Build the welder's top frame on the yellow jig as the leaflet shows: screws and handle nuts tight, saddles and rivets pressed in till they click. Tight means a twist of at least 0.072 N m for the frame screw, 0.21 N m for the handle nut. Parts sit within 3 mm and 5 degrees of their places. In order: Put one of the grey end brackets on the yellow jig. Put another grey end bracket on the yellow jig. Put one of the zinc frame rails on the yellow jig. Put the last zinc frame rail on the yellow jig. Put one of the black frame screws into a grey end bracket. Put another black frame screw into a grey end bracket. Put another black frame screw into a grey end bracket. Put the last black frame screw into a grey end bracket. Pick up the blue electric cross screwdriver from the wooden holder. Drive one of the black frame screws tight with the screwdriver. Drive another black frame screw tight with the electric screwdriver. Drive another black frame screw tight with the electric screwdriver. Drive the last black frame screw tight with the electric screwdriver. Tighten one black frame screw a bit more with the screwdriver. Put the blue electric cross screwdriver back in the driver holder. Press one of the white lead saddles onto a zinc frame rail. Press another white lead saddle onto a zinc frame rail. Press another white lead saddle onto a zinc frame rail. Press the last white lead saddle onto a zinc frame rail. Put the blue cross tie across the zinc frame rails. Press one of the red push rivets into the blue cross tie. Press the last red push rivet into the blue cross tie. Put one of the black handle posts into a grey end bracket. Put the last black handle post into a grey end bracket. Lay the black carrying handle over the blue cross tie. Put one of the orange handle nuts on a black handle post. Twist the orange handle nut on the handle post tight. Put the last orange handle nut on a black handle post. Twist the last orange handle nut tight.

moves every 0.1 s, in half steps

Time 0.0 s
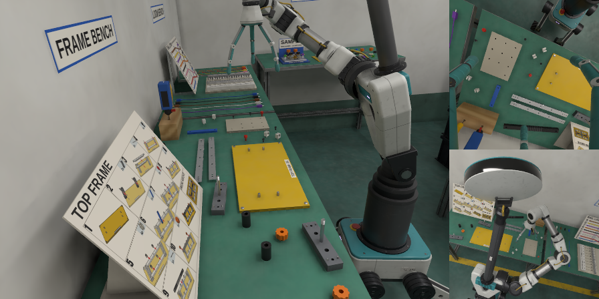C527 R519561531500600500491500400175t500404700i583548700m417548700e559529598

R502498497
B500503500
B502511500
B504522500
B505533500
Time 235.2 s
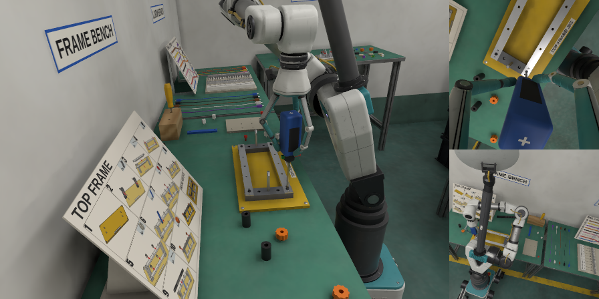C527 R530590425496600500600504503038t500479697i523511698m474514698e508508509

R501490498t499505499i476500494m526489493
Rt499505499
Rt499504499m528487491
R504492498t499504499m528484491
Rt499504499m528486491
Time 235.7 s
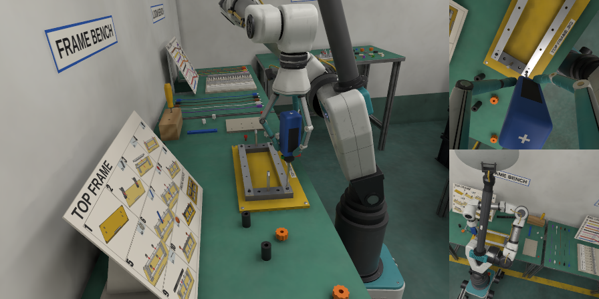C527 R530589425496600500600504503038t500479697i523512698m474515699e509508509

Rt499504499m528487491
Rt499504499
Rt499504499
R501492498t499504498m527488491
R501488498t499504498
R501482498t499504499
R500476500t499504500m528488491
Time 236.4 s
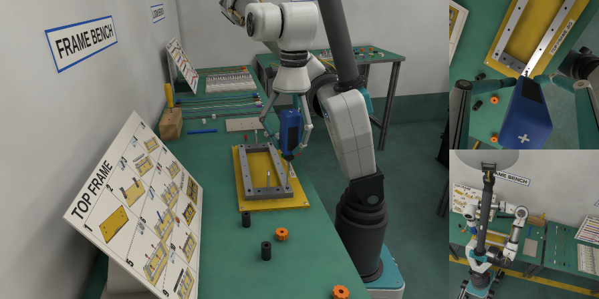C527 R530588425496600500600504502038t500480697i522514698m473513699e509508509

R488466516t499504499i476496493m529491491
R473458537t499503499i477494493m530493491
R457452560t499503499m530494491
R445454574t499503499m531494491
R436460580t499503499m531495491
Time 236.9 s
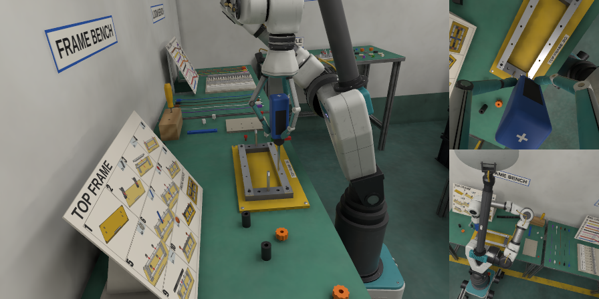C527 R523579435496600500600504502038t500480697i522515698m473513699e509509521

R431466583t499503499i476494493e499524595
R429470582t499502500
R429470582t499502500
R429476579t499502500m531495491
R428480581t499502499
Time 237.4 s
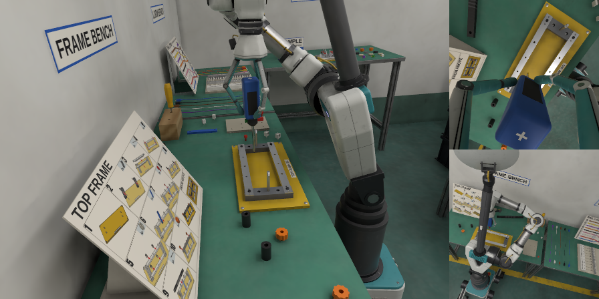C527 R507573454496600499600504502038t500480697i522514699m473514699e510515541

R429486582t499502499
R429490582t499502499i474494492m530495491
R428494584t499502500
R428494584t499502500e515536565
R430494585t499502500i474495492m530494491
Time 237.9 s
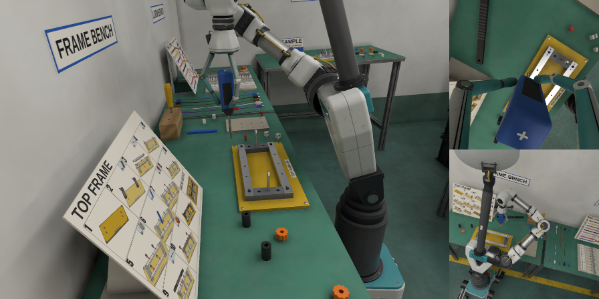C527 R491572473496600499600504502038t500480697i523513699m474515699e512523556

R433494585t499502499
R431496583t499502499
R431496583t499502499e519528546
R431496583t499502499e530510541
R430496585t499502500
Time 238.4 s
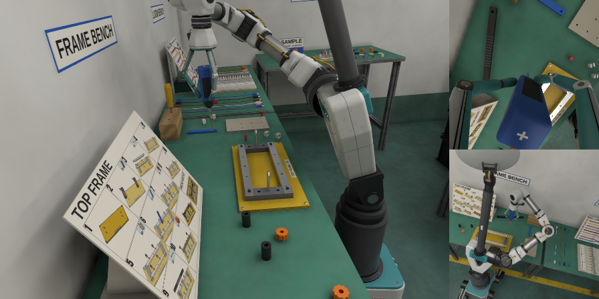C527 R475572493496600500600504502038t500480697i523513699m474515699e517529567

R430494585t499501500m530494491
R431494586t499502500
R430496585t499502499e509518521
R431494586t499502499
R431494583t499502499e512500511
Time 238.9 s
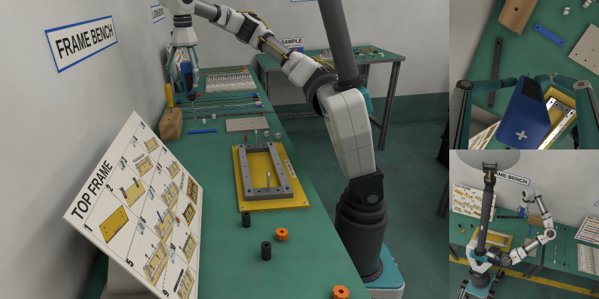C527 R459572513496600500600504502038t500480697i523513699m474515699e520532572

R429494582t499501500
R430492585t499501500e502500501
R432494582t499502500
R440500570t499502499
R452502554t499502499
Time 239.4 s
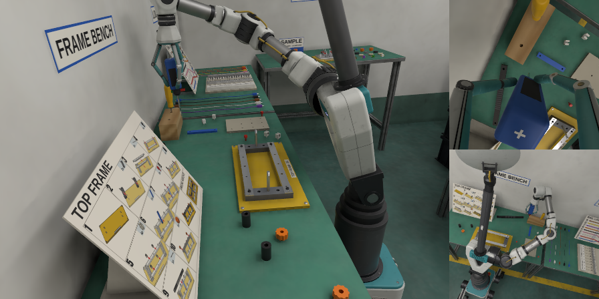C527 R444571532496600499600504502038t500480697i523513699m475515699e519532572

R461504541t499502499
R463506535t499502500
R464506533t499501500
R465506532t499501500
R471504526t499502499
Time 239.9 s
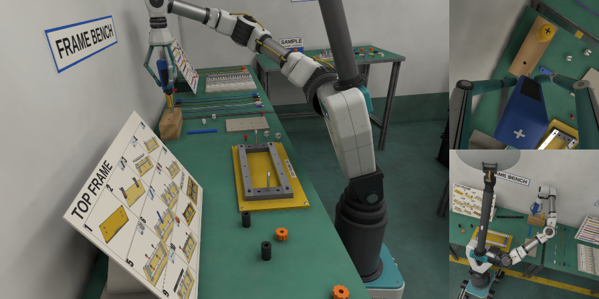C527 R435574542496600500600504502038t500480697i523513699m475515699e516534570

R479502519t499502499
R489498509t499502499
R496496502t499502500
Rt499501500
Rt499501500
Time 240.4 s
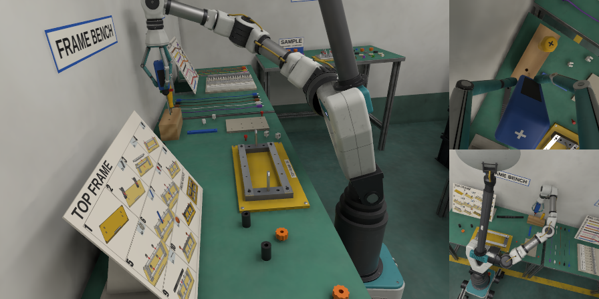C527 R431575545496600500600504502038t500480697i523513699m475516699e515534569

Rt499502499
Rt499502499
Rt499502499
R504494498t499501500
R504492498t499501500
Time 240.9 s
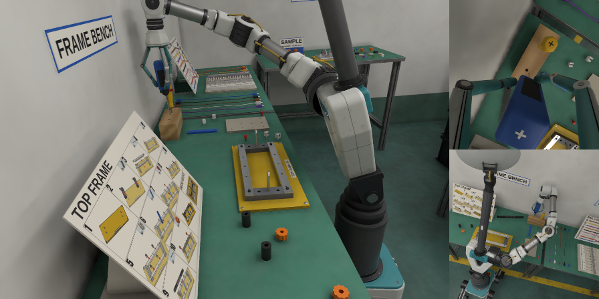C527 R431575545496600500600504502038t500480697i523513699m475516699e515534569

Rt499502500
Rt499502499
Rt499502499
Rt499502499
Rt499501500
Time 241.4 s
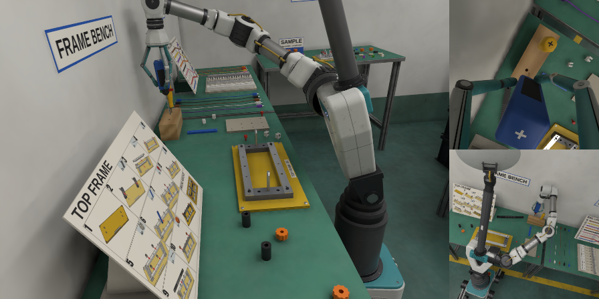C527 R431574545496600500600504502038t500480697i523513699m475516699e515534569

R502498497499500502500t499501500
R504502498498500503500t499501500
R503508500499500504500t499502500
R503510500499500504500t499502500
R501510498499500504500t499502499
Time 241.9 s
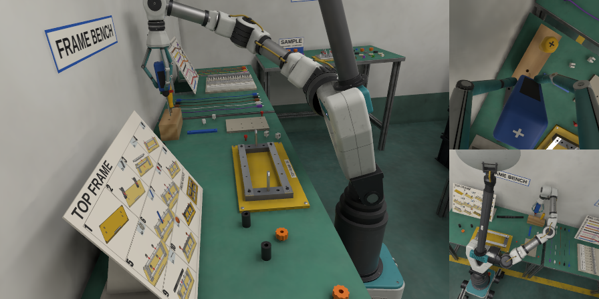C527 R431576545494600499600506502038t500480697i523513699m475516699e516535571

R502510501497500505500t499502499
R503508500t499502499
Rt499501500
Rt499501500
Rt499501500
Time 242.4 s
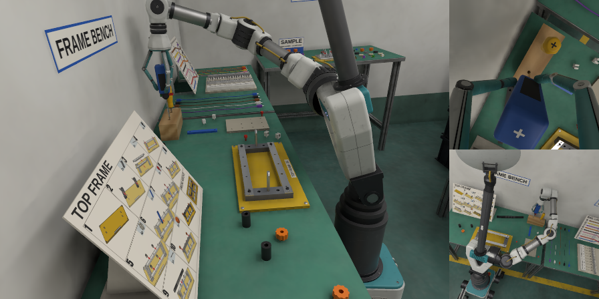C527 R431579545491600498600509502038t500480697i523513699m475516699e517537573

R502494497502500501500t499502499
Rt499502499
Rt499502499
R501496498t499501500
R497498500t499501500
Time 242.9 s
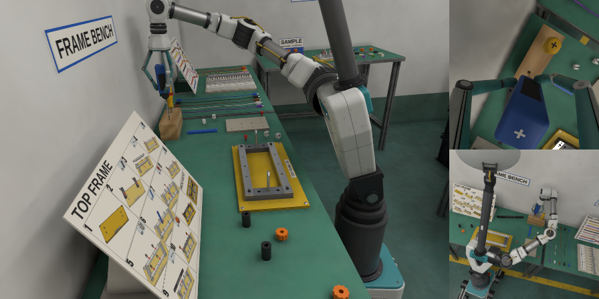C527 R431578545491600499600509502038t500480697i523513699m475516699e517537573

R497500500t499501500
R498504499t499502500
R501506498t499502500
R502506497t499502499
R502510497t499502499
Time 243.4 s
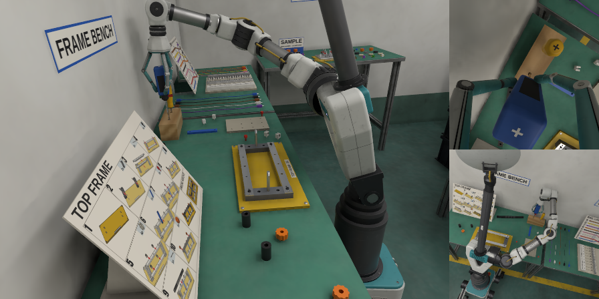C527 R430580545491600499600509502038t500480697i523513699m475516699e517538573

R502514497t499502499
R502518497t499501500m529493491
R501520498t499501500e499510504
R502514497t499501500
R502506497t499502499
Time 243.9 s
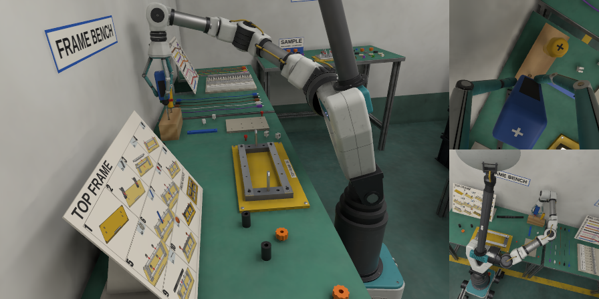C527 R430585545491600499600509502039t500479697i523513699m475516699e517539574

Rt499502499m530493491
Rt499502500
Rt499502500
Rt499502500m529493491
R504498498t499502499
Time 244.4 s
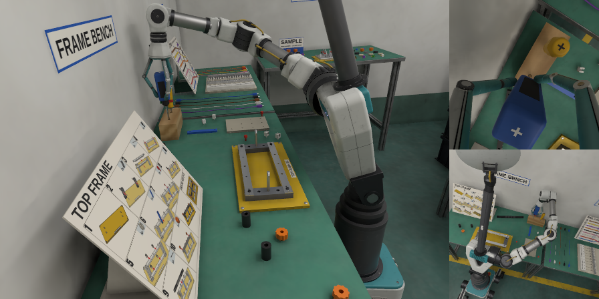C527 R430586545491600498600509502038t500480698i523513699m475516699e517539574

R505504496t499502499
R505508496t499502499
R505510496t499501500
R505512496t499501500
R505516496t499502500
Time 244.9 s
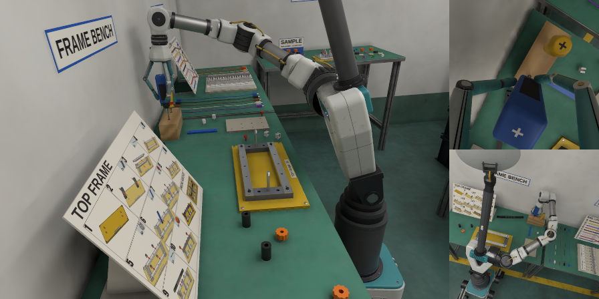C527 R430588545491600499600509502038t500480697i523513699m475515699e518541575

R505518496t499502499
R505520496t499502499
R505516496t499502499
R504512498t499501500m530493491
R504510498t499501500
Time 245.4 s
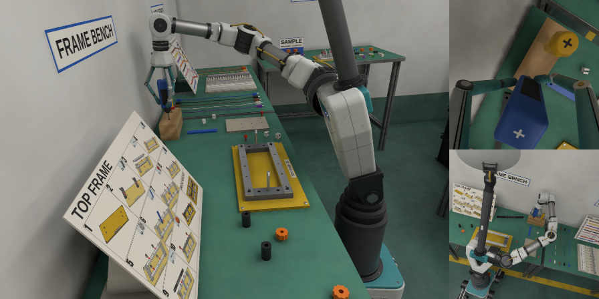C527 R430593545491600499600509502038t500480697i523513699m475516699e518543577

R504508498t499501500
R504504498t499502499m529493491
R504500498t499502499
Rt499502500
Rt499501500
Rt499502500
Rt499502499
R502498497t499501500i486498497m515496496
Rt500499500i500500501m500500501
